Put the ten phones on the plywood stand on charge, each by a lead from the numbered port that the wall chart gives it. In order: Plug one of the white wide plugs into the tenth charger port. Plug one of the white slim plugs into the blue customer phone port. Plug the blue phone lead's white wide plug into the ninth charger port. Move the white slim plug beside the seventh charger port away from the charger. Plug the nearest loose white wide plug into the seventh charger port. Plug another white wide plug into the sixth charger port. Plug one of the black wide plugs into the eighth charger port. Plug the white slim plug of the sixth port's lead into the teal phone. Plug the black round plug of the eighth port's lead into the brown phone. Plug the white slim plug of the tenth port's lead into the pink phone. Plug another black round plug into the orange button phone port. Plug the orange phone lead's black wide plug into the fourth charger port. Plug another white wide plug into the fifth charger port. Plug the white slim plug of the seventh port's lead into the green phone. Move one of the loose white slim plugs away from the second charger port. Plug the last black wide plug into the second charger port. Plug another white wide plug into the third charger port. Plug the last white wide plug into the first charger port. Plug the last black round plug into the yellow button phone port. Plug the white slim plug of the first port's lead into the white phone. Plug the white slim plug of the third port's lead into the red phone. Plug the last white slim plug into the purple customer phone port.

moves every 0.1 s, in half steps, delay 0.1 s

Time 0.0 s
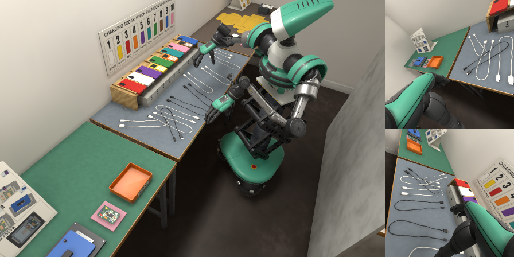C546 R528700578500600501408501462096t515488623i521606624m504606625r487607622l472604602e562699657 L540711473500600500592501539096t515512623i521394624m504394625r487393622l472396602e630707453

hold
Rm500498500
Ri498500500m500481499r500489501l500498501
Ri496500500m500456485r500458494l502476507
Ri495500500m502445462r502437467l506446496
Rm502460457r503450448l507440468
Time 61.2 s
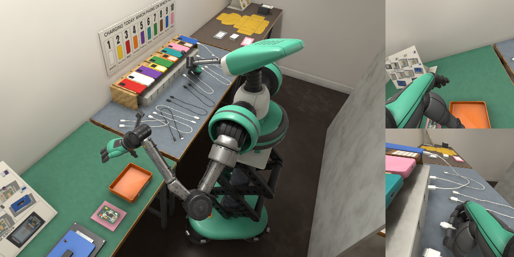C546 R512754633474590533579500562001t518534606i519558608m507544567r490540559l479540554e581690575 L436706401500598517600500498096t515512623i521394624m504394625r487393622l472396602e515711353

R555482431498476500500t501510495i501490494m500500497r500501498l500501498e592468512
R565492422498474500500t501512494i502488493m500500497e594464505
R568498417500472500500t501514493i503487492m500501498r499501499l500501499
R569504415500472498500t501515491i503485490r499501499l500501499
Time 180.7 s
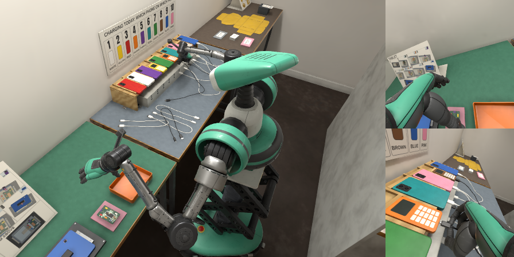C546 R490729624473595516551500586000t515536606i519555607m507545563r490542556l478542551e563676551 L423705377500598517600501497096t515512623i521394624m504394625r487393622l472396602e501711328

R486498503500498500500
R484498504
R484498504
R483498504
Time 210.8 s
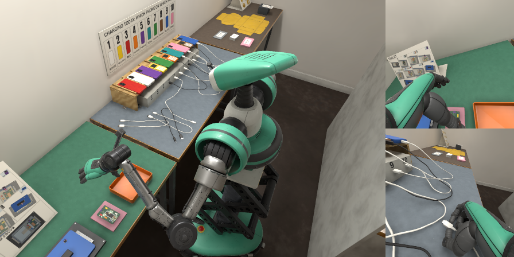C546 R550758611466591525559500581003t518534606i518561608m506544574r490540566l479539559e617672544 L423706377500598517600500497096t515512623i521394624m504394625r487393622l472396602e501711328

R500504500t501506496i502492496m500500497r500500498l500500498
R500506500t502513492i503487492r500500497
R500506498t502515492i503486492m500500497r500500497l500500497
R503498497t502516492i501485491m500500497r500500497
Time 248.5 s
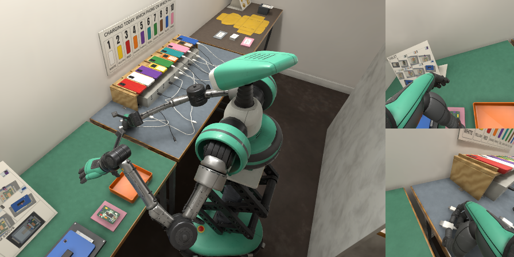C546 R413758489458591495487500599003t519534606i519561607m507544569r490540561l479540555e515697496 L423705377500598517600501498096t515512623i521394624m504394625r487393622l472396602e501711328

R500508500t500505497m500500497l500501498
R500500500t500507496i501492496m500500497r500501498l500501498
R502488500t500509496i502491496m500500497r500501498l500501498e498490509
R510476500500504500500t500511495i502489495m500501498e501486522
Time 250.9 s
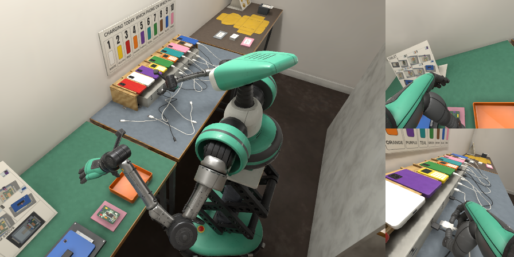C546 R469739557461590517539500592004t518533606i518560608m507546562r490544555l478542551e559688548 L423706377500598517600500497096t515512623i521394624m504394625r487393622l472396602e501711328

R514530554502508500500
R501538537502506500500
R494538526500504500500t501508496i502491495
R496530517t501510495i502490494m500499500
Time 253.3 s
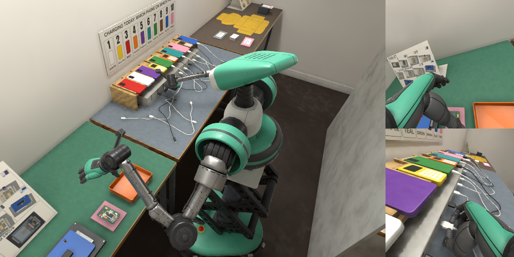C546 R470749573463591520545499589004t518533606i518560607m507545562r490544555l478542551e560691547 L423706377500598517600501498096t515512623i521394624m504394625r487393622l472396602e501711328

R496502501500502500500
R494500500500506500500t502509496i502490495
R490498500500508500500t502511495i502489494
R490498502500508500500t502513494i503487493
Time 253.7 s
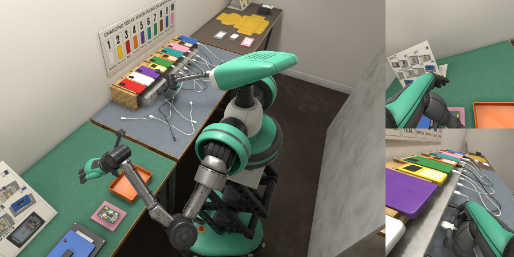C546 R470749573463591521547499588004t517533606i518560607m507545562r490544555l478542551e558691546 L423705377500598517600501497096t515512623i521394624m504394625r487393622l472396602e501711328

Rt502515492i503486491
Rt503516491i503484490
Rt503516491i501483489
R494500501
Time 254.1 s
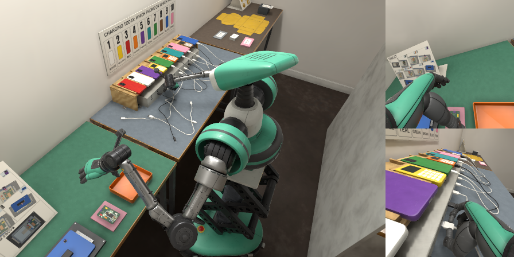C546 R469749573464591522550499586003t516534606i520560608m507545562r490544555l478542551e557692546 L423705377500598517600501497096t515512623i521394624m504394625r487393622l472396602e501711328

Rt504517491
hold
R495498503499502494500
R491498504496504491500
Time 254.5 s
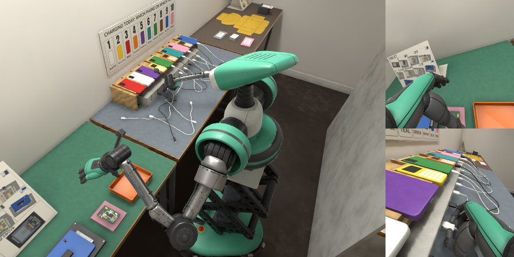C546 R469749573464591522550499587004t516534606i518560607m507545562r490544555l478542551e556692546 L423705377500598517600501498096t515512623i521394624m504394625r487393622l472396602e501711328

R491500504504504507500e498496500
R493504504512502524500e516502506
R491502506504502509500
R489498507493500489500
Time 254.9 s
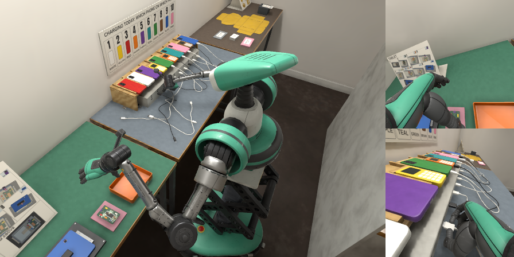C546 R468749574461588526552498585004t516534606i518560607m507545562r490544555l478542551e556692546 L423706377500598517600501497096t515512623i521394624m504394625r487393622l472396602e501711328

R489498505500500502500
R488502503512500522500
R488504503508500517500
R491498504500500500500t506517491
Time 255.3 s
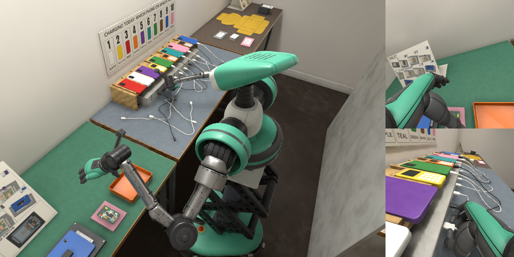C546 R467749574458586528553498585004t516534606i518561608m507545562r490544555l478542551e557692546 L423705377500598517600501497096t515512623i521394624m504394625r487393622l472396602e501711328

R489498505
R487500505500500500500
hold
hold
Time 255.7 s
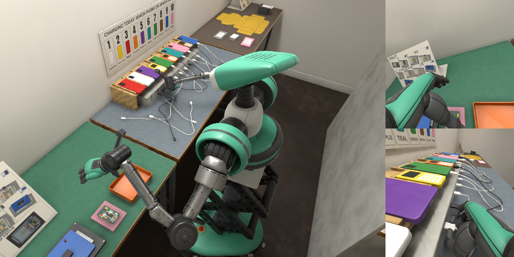C546 R467749575458586528553498585004t516534606i518561608m507545562r490544555l478542551e556693545 L423705377500598517600501497096t515512623i521394624m504394625r487393622l472396602e501711328

hold
R492500502t504513494i503487492
R494500501t502504498i501495498
R496500501t500499500i499500500
R498500500t500498500i499501500
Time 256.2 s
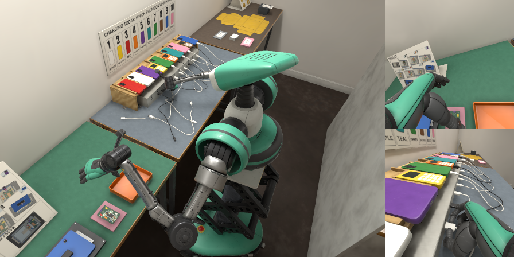C546 R467749575457586528553498585004t517534606i519560608m507545562r490544555l478542551e556693545 L423705377500598517600501498096t515512623i521394624m504394625r487393622l472396602e501711328

R502500500t500497501i499502500
R504498499t500497501i500503500
R505492497t500497500i500503500
R505486495i500503500m500500501r500499501l500500501
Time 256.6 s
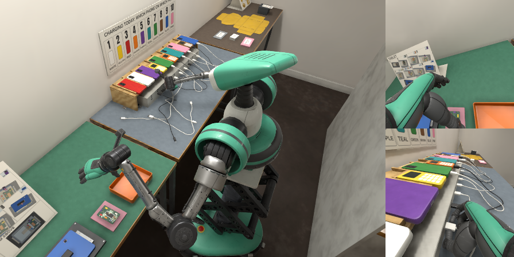C546 R466749574457586528553499585008t516531606i518563608m507545562r490544555l478542551e557693546 L423706377500598517600500498096t515512623i521394624m504394625r487393622l472396602e501711328

R503480487m500499505r500498504l500498504
R497474472500498498500t501499500m500499506l500499503
R486470452500496498500m500500506r500498506l501498505e483488496
R472468431498494499500m499500506r500499504l500500503e468490489
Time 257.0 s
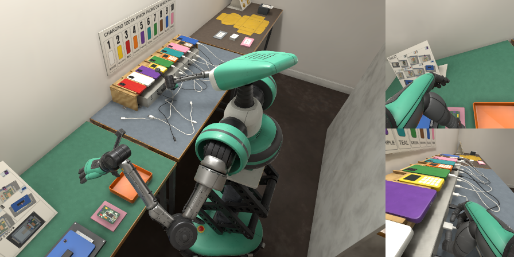C546 R467745571457586528552498585011t517529606i518566608m507544567r490542559l478540554e557692546 L423705377500598517600501498096t515512623i521394624m504394625r487393622l472396602e501711328

R463472410497494497500m499500505r500500504l500500503e456496482
R460478397497492497500r500500502l500500502e446502474
R460488388497490495500m500500502r500500502e445506468
R463492385497488495500r500500502l501500501e445508462
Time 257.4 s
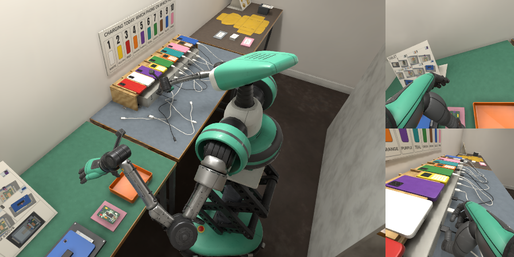C546 R460739553458587524548499588012t517528606i518566608m506544573r490541564l478540558e548690543 L423706377500598517600500498096t515512623i521394624m504394625r487393622l472396602e501711328

R468504388497488497500r500500502l501500501e449510461
R474514395497488497500e453514460
R479528406497488497500l500499501e461518460
R484538418497488497500e470520462
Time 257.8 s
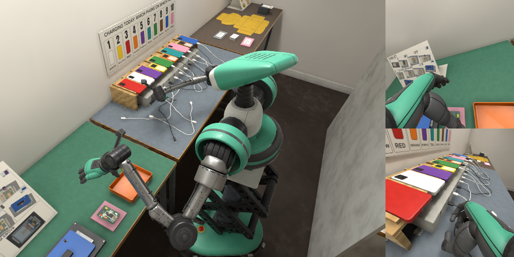C546 R453740529459589519540499592012t517528606i518566608m506544574r490541566l479540559e537693534 L423706377500599517600500498096t515512623i521394624m504394625r487393622l472396602e501711328

R489540433497490497500e477520467
R494536444497492497500e483520473
R496526460500494498500e487512481
R498518476500496500500
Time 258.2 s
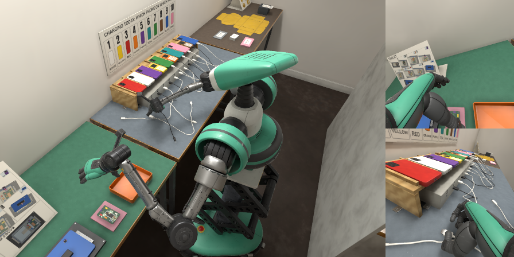C546 R450748513460590514533500594012t517528606i518566608m506544574r490541566l478539560e532697527 L423706377500598517600500498096t515512623i521394624m504394625r487393622l472396602e501711328

R499508488
hold
hold
R500498502
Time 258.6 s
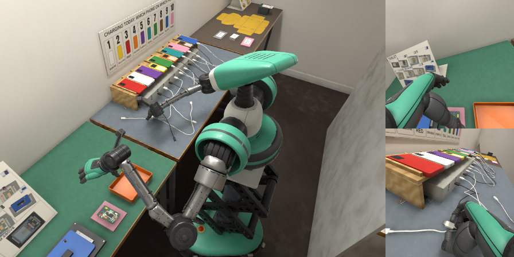C546 R450750510460590514532500595012t517528606i518566608m506544574r490541566l478539560e530698525 L423706377500598517600501498096t515512623i521394624m504394625r487393622l472396602e501711328

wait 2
R503502505
R506508509
R510516514
R510520516500502500500
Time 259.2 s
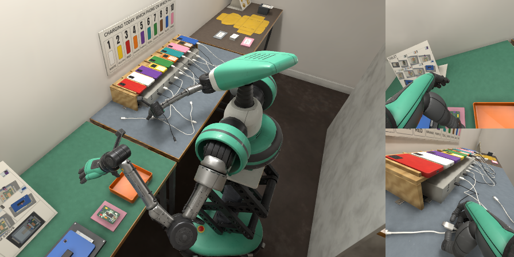C546 R450751511460590514532500595012t517528606i518566608m506544574r490541566l478539560e531698526 L423706377500598517600500498096t515512623i521394624m504394625r487393622l472396602e501711328

R507522513
R504522507
R503518505
R503512503
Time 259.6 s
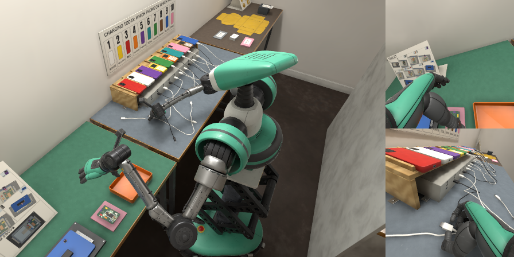C546 R452756514460590514532500595012t517528606i518566608m506544574r490541566l478539560e533700527 L423706377500598517600500498096t515512623i521394624m504394625r487393622l472396602e501711328

R504506507496500501500
R505504513494500501500
R507504519
R507504521t500500501
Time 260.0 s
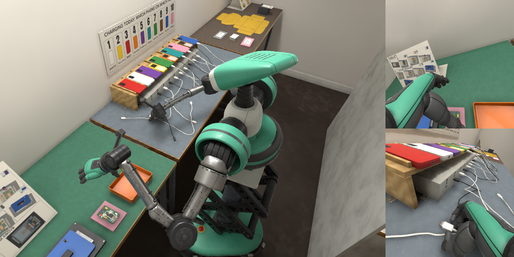C546 R452758515459590512532502595012t518528606i518566608m506544574r490541566l478539560e535701528 L423706377500598517600500498096t515512623i521394624m504394625r487393622l472396602e501711328

R507504521503500497500
R504504517
R503506514504500499500
R502508508t498502500
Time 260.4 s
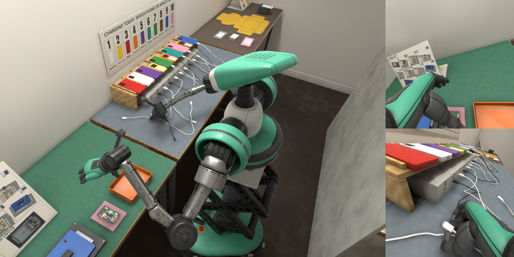C546 R454758518460591512532501595013t519527607i518566608m506544574r490541566l478539560e536701529 L423706377500598517600501498096t515512623i521394624m504394625r487393622l472396602e501711328

hold
hold
R502502500500524498500t498501500i500497500e478502479
R502498493500544498500i500495500
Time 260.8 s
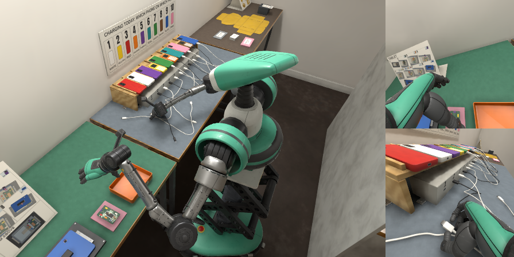C546 R454758519459590513532500595013t518527607i518566608m506544574r490541566l478539560e537701530 L423706377500598517600501498096t515512623i521394624m504394625r487393622l472396602e501711328

R502498493502534500500t499501500i500495500
R501500496i501495500
R501502498500502500500i501495500
R500504500i501495500
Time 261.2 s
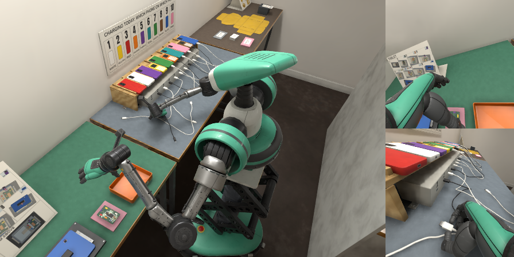C546 R454757518464591522551500586010t518528606i518562608m506544574r490541566l478539560e532702524 L422706377500598517600500497096t515512623i521394624m504394625r487393622l472396602e501711328

R500508500i500495500
R500508500t500505499i501496498m500500499r500500499
R500502500t500513496i502490494m500500497r500500497l501500498
R500494502t501519492i503484489
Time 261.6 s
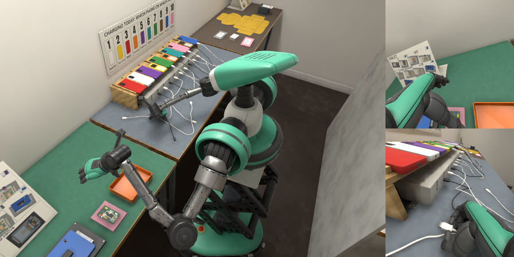C546 R454758518463590522552500586006t519529606i519557608m506544574r490541566l478539560e532702524 L423705377500598517600501498096t515512623i521394624m504394625r487393622l472396602e501711328

Rt501518491i503482488m500500497r500500497l501501497
R500496502t501518490m500500497r500500497
Rm500500497r500500497l501500497
Rm500500497r500500497l500500498
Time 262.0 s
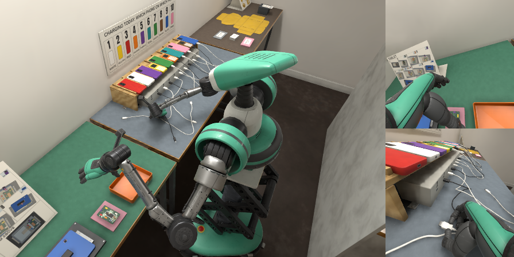C546 R454757518464591522552500586004t519532607i518558609m506544570r490541562l479540556e532702524 L423706377500598517600500497096t515512623i521394624m504394625r487393622l472396602e501711328

Rm500500497r500500497l500500498
R500494500
R500486500m500500497r500501497l500501498
R500474500
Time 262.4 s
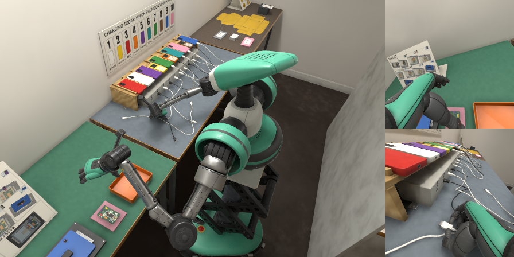C546 R454757518464591522552500586004t519532607i518558610m506544566r490541559l479540554e532702524 L423706377500598517600501498096t515512623i521394624m504394625r487393622l472396602e501711328

R500464498500498500500
R496460493500492500500m500501498r499501499l500501499e496478509
R490464484500486500500
R481474472500472500500
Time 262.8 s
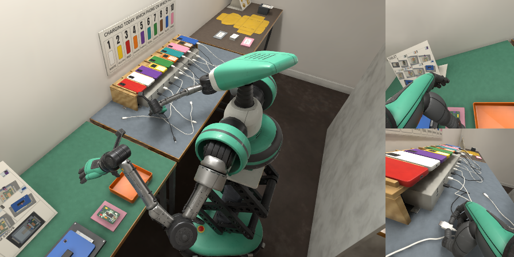C546 R454751517463591521550500586004t519532607i518558610m506544564r490541557l479541552e531699526 L423706377500598517600501497096t515512623i521394624m504394625r487393622l472396602e501711328

R473484457500460500500
R467494450500452500500
R467506449500452500500
R473520459500460500500e498496500
